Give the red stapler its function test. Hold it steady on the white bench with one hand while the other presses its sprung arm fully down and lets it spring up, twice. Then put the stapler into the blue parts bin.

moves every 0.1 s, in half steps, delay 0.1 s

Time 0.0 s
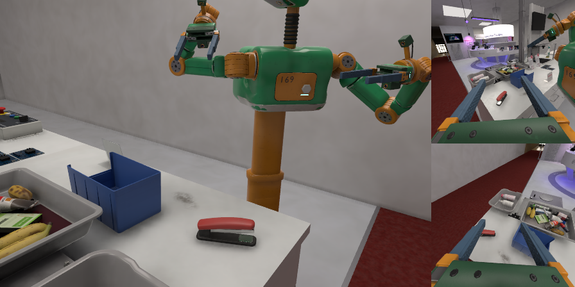C520 R482515467483550415403506523080e470526537 L586524452405506470470500595080e646558504

hold
R502506501 L502506501
R502518501e500518500 L502518501e500518500
R499534502e500534500 L499534502e500536500
R499546502e500548500 L499546502e499544502
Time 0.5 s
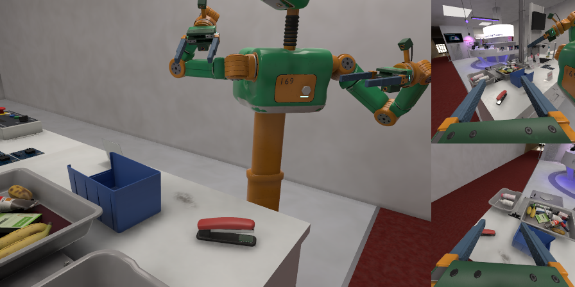C520 R483518467483550415403506523080e470528537 L586527452405506470470500595080e645560505

R500550500e500550500 L500550500e497546505
R500544500e500544500 L502544501e499542502
R501540503e500538500 L502540501e500540500
R501536503e500536500 L501536503e501538498
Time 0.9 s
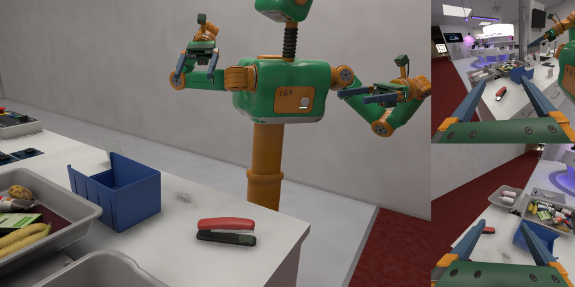C520 R482528467483550415403506523080e470539537 L586537452405506470470500595080e645569505

R502524501e498524499 L499526502e505532494
hold
hold
L502500501
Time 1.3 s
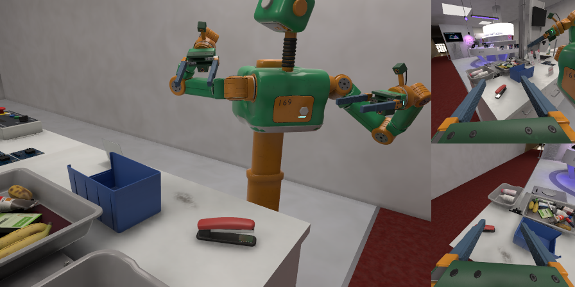C520 R483532467483550415403506523080e470544537 L586542452405506470470499595080e646576504

R499502502
hold
L497502501
R500504496502496501500 L489504504502500496500
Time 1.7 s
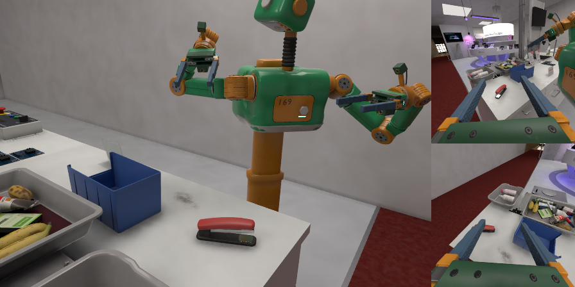C520 R482532467483550415403506523080e470544537 L586542452405506470470500595080e646576504

R502506487503488504500 L478508505504498491500
R501510476506480505500 L462514506507496486500
R501516467510474507500 L447518508510496480500
R502520461510470507500 L436520508511496477500
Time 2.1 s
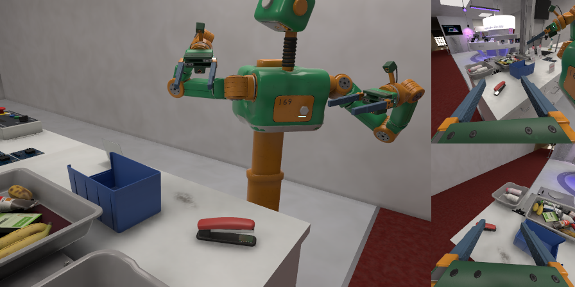C520 R482534463491553416401502512080e468545534 L579544453406516469468498595080e647574503

R505522458510468507500 L431522509511496477500
R507524459512468508500 L429522508511494477500
R508526461511468510500 L428520507512494475500
R511528463509468509500 L428520507512494475500
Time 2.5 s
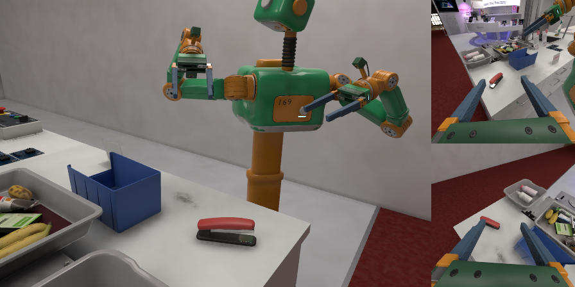C520 R483540453508561421401497487080e465545527 L563549454412536467464495593080e646566493

R514532462509468509500 L426520506511494477495
R514536462509466509500 L425520503509494478500
R515538465509466509500 L426520501509494478483
R517540466509468509500 L428520498506494478500
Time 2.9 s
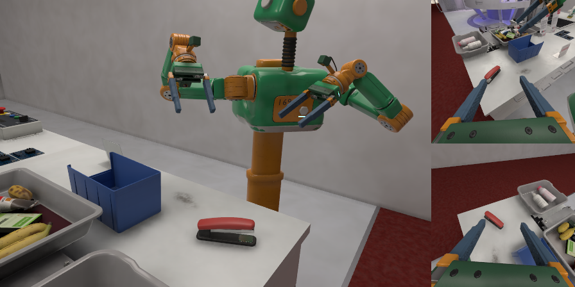C520 R486548444523568431408492462080e463544521 L546554454422554468458495591064e633556476

R519542467509468509500 L428522492505492480480
R519546467509468509500 L432526484503492486500
R520550468509466509500 L436532480501492489481
R523554467511466510500 L443536472498492495500
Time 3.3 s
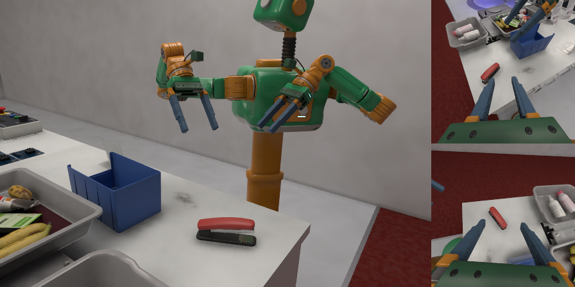C520 R489559435535575444421491439080e461542513 L529560451433566466453497588028e615548467

R525556468511468510500 L451542465494492499488
R525560468509468509500 L462550459491492505500
R527564469509468509500 L472554457490492511495
R526568470509468509500 L482558455488494516500
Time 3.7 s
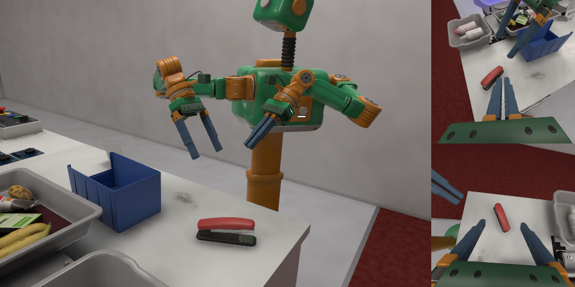C520 R494572428542582461441493420080e462540501 L519570442435565460448500585000e605551467

R526572470509468509500 L491562455487494518500
R528576469508468511500 L497566456486494520500
R528578469508468511500 L503564457486494520500
R527574473506472510500 L507560463487496518500
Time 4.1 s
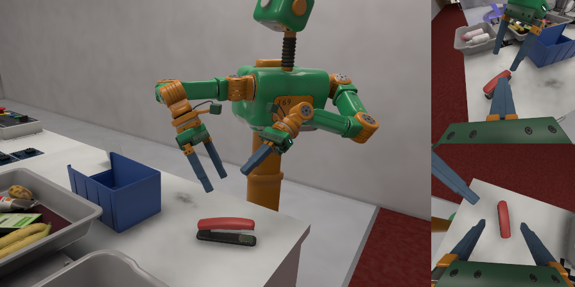C520 R500589420544588480464497407080e466541486 L516584431429551451444500583000e607563471

R524564478505476507500 L508552470490498515500
R516544486504484506500 L507536481492498512500
R510528494502490505500 L507522490495498506500
R504512500 L505510498
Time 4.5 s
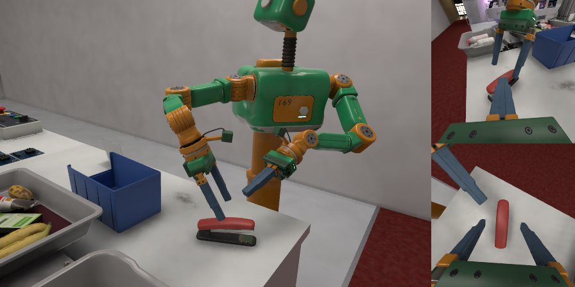C520 R504601416542590492480500402080e473545473 L517593425425540447442500581000e609573476

hold
hold
hold
L502500501499500502500
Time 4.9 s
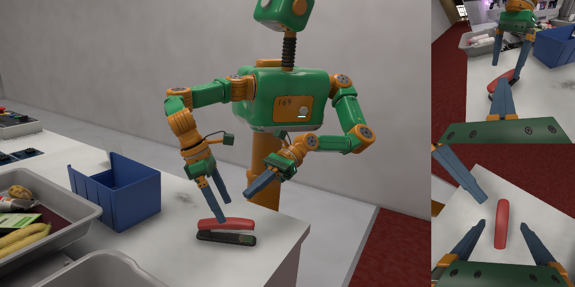C520 R505602416541591492481500402080e474545472 L517594424425540446442500581000e609574477

hold
R505498504
hold
R503498504
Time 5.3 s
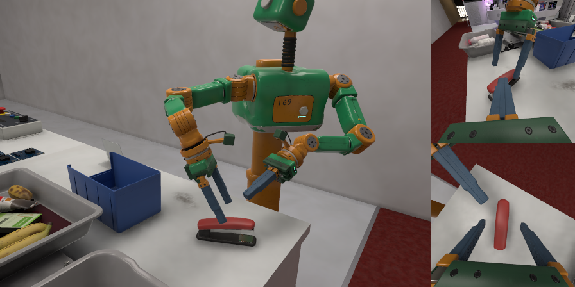C520 R505602416541591492481500402080e474545472 L517594424425539446442500581000e610574477

hold
hold
R503508504500500500496 L499504497
R503520504500500500493 L495510487
R503532504 L492520476500502500500
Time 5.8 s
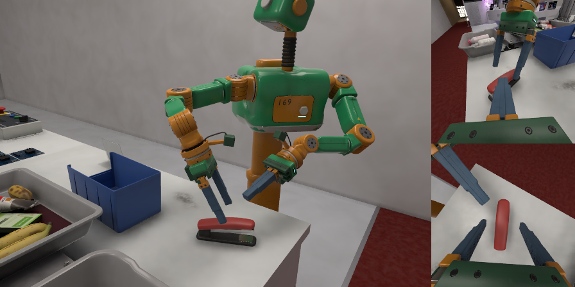C520 R505604416541591492481500402073e474545472 L517595423425539446442500581000e609574477

R503544504500500500497 L491526469
R503548504e507512495 L493526470
R505546504 L496524476
R504536506 L501518485
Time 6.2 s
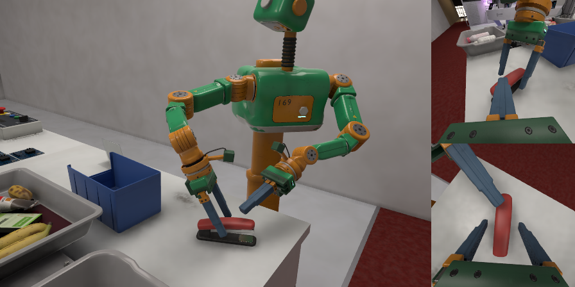C520 R505614416542591492481500402070e475548472 L514601416424539447443500582000e604571475

R502524505 L504512493
L503504499
R503500504 L502500501
hold
